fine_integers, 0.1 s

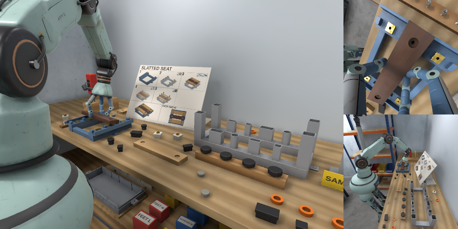R 399 383 61, -29 1 -96, 96 0 -29, 37, tips 0 -41 146, 6 18 139, -5 18 138. Base. Camera -114 -463 354, 74 60 -30, 62 -78 -2
39884,38257,6117,-20601,-20640,2900,3666,0,-4077,14639,561,1829,13876,-545,1830,13831,0,0,0

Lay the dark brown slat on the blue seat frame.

39890,38032,5817,-20578,-20676,2907,2161,0,406,12405,-1297,-685,11932,1227,-683,11982,3,4,0
